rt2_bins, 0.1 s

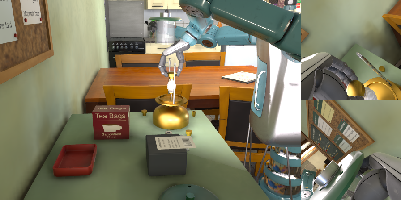R 545 -249 388, -68 73 0, 73 68 0, 90, tips 14 -7 124, 23 99 127, 6 97 127. L 469 -27 217, 0 0 -100, -98 -18 0, 29, tips 16 -22 124, 25 -66 125, 7 -67 126. Base. Camera 312 959 441, 23 -92 -32, -97 -24 0

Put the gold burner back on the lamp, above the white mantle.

0 128 128 128 128 128 128 57 128 128 128 128 128 128 128 128 128 128 128 126 128 128 128 217 128 128 128 128 128 128 128 128 128 128 128 128
